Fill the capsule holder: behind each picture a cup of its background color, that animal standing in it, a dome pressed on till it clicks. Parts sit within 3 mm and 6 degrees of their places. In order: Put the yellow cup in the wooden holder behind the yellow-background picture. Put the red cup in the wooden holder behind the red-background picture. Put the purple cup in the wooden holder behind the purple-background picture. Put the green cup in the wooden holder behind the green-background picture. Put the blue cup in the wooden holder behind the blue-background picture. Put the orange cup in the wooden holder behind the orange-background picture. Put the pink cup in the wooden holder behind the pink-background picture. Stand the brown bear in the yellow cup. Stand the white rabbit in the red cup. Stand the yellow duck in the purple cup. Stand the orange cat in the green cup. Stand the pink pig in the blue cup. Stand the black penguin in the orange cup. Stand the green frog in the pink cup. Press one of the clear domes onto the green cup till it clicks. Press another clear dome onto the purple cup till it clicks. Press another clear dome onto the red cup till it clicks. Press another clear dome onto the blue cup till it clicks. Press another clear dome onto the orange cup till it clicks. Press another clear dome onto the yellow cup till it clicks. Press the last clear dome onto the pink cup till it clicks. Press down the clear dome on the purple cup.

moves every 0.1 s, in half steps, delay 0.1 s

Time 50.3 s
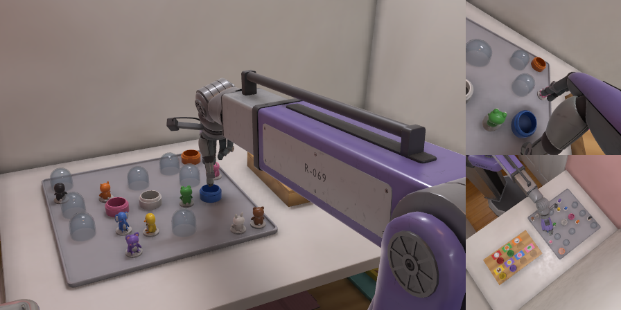C526 R486632505500600500494500600082t515499622i524596622m507595623r492532578l482532570e502579455

R502500500
hold
R502498500
R502498500
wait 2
R500520500t500503500i500497501m499497500
R500542502t500507500i500493501m499493500
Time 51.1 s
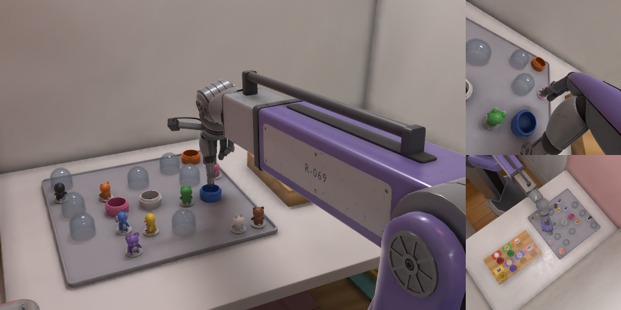C526 R486632505500600500494500600082t515499622i524596622m507595623r492532578l482532570e502580455

R499552502t500510500i500490501m500490500
R500550500t500511500i500489501m500489500
R500536498t500510500i500489500m500489500
R501522498t500507500i500489500m500488500
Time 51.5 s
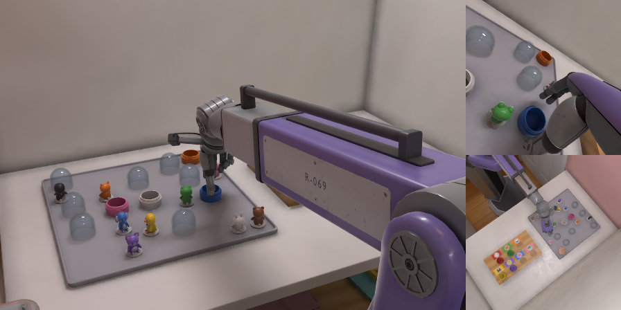C526 R486642505500600500494500600063t515508622i524586623m506586623r492532578l482532570e502587455

R500508500t500505500i500495500m500495500
Rt500505500i500495500m500495500
Rt500506500i500496500m500497500
Rt500499500i499498500m500498500
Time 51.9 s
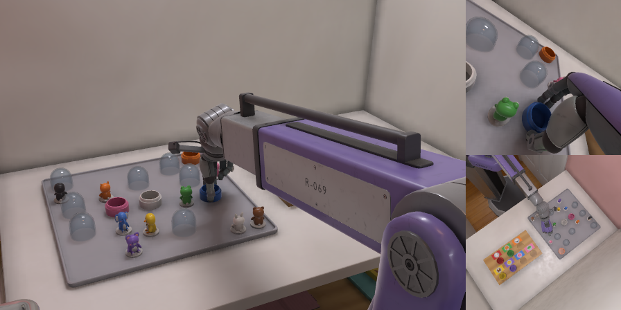C526 R486645505500600500494500600047t515515622i524577623m506577623r492532578l482532570e502590455

Rt500505499i499496500m500495499r500499497l501500499
Rt501513497i499493499m500492497r500499496l501499496
Rt501516496i499492499m500491497
R502496500t501518496i499489498m500488497r500499496l501499496
